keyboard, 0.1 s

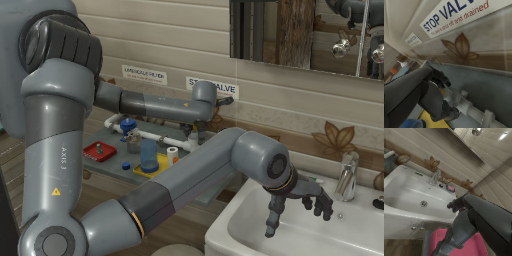R 172 603 715, 0 100 1, 82 0 57, 96, tips 17 -13 122, 29 106 123, 6 107 125, -18 107 121. L -25 748 1318, 0 100 1, 47 1 -88, 54, tips 17 -11 124, 27 -82 125, 6 -82 125, -13 -40 66. Base. Camera 819, -2 48 88, 100 5 0

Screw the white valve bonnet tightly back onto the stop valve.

L> x2 thumb 0 -3 0 index -1 4 0 middle 0 3 0
